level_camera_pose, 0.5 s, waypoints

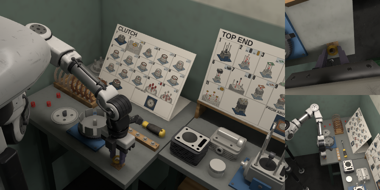R -37 807 720, 0 100 0, 79 0 -61, 32. Base. Camera 1643, 4 59 80, 100 -6 0
R491702430500600500579500439032 B500500500

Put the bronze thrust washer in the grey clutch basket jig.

R475684456500600500579500439000
